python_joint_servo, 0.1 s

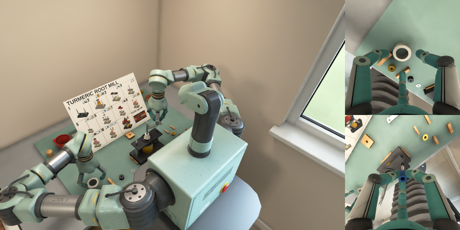R joints 92 43 -80 124 -125 122 21, 402 -179 205, 0 0 -100, -95 -30 0, 14, tips 0 -14 146, 13 8 146, -14 8 146. L joints 78 46 -88 121 -135 107 29, 416 200 72, 0 0 -100, 98 -21 0, 66, tips 0 41 147, 36 -21 147, -35 -20 147. Torso joints 378. Base. Camera -207 390 986, 50 -56 -67, -70 -71 6
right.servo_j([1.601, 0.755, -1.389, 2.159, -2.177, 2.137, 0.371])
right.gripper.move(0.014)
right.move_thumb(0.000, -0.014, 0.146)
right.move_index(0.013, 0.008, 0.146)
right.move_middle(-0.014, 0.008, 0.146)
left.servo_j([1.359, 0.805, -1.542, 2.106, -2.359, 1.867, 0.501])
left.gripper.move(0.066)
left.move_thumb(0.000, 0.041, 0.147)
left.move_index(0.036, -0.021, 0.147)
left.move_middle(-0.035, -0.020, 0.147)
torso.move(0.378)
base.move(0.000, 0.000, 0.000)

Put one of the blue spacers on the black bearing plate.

right.servo_j([1.571, 0.755, -1.403, 2.172, -2.210, 2.112, 0.392])
right.gripper.move(0.000)
right.move_thumb(0.000, -0.004, 0.141)
right.move_index(0.000, 0.000, 0.139)
right.move_middle(-0.001, 0.001, 0.139)
